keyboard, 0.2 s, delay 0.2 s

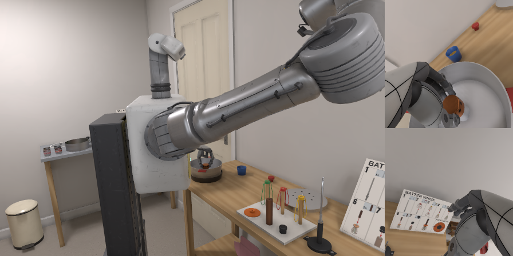R 425 73 719, 0 100 0, 100 0 8, 104, tips 9 -10 133, 25 112 135, 7 113 135, -11 113 131. L 51 564 1488, 0 100 0, -94 0 -34, 32, tips 14 -24 134, 26 -72 135, 7 -73 135, -11 -47 60. Base. Camera 643, -1 22 98, 100 5 0

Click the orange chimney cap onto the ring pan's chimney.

L> x15 middle -1 0 0
